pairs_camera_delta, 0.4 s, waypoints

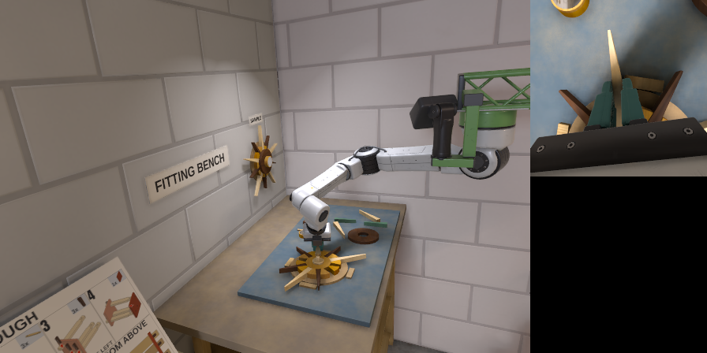R 199 264 1266, 15 68 72, 99 -5 -16, 14. Base. Camera 679, -9 -96 -28

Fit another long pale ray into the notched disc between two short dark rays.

position x=+1 y=+5 z=+2 grip=-13 | base forward=+0 left=+0 turn_left=+0.0
